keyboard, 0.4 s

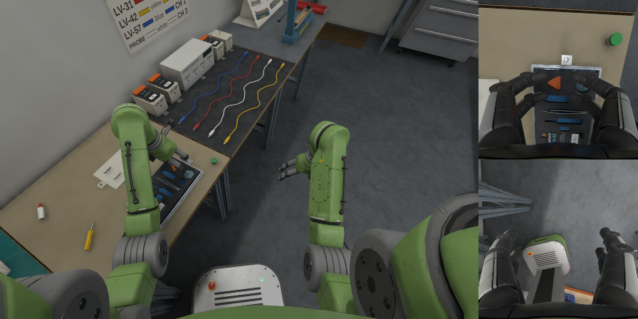R 225 669 353, -3 100 8, 99 4 -15, 126, tips 18 -74 147, 18 74 147, -18 74 147, -18 -74 147. L -226 608 391, 12 97 22, 88 0 -47, 31, tips 18 24 137, 18 -23 138, -18 -25 138, -18 25 138. Base. Camera 666, 0 84 54, 100 0 0

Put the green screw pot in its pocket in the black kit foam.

L> d72 r28 w14 i21 q16 l7 z32 thumb 0 4 0 index 0 -3 0 middle 0 -2 0 ring 0 1 0
